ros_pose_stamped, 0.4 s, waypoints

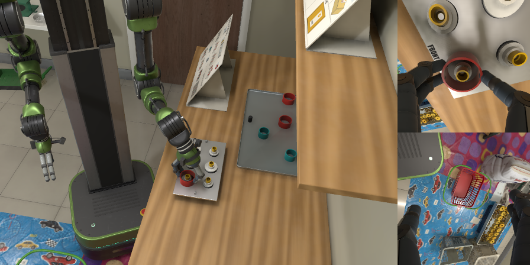R 173 -220 784, 34 0 -94, 94 0 34, 126, tips 0 -75 146, 12 74 147, -12 74 147. L 445 279 887, 0 0 -100, 78 62 0, 48, tips 0 32 144, 12 -33 146, -12 -34 146. Base. Camera 1271 18 2012, -66 23 -72, 31 95 3
right_pose: {position: {x: 0.1727, y: -0.2203, z: 0.7842}, orientation: {x: 0.696, y: 0.696, z: 0.123, w: 0.124}}
right_gripper: {position: 0.1261}
right_thumb: {thumb_x: 0.0000, thumb_y: -0.0749, thumb_z: 0.1456}
right_index: {index_x: 0.0115, index_y: 0.0737, index_z: 0.1467}
right_middle: {middle_x: -0.0115, middle_y: 0.0737, middle_z: 0.1467}
left_pose: {position: {x: 0.4450, y: 0.2793, z: 0.8866}, orientation: {x: 0.434, y: 0.901, z: -0.001, w: 0.003}}
left_gripper: {position: 0.0481}
left_thumb: {thumb_x: 0.0000, thumb_y: 0.0315, thumb_z: 0.1440}
left_index: {index_x: 0.0115, index_y: -0.0334, index_z: 0.1462}
left_middle: {middle_x: -0.0115, middle_y: -0.0339, middle_z: 0.1465}
base: {forward: 0.0000, left: 0.0000, turn_left: 0.000}

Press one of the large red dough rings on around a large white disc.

right_pose: {position: {x: 0.1729, y: -0.2203, z: 0.7841}, orientation: {x: 0.696, y: 0.696, z: 0.123, w: 0.124}}
right_index: {index_x: 0.0115, index_y: 0.0736, index_z: 0.1468}
right_middle: {middle_x: -0.0115, middle_y: 0.0736, middle_z: 0.1468}
left_pose: {position: {x: 0.4438, y: 0.2789, z: 0.8632}, orientation: {x: 0.434, y: 0.901, z: -0.001, w: 0.002}}
left_gripper: {position: 0.0331}
left_thumb: {thumb_x: 0.0000, thumb_y: -0.0038, thumb_z: 0.1287}
left_index: {index_x: 0.0115, index_y: -0.0024, index_z: 0.1365}
left_middle: {middle_x: -0.0115, middle_y: -0.0023, middle_z: 0.1367}
base: {forward: 0.0001, left: 0.0002, turn_left: 0.000}
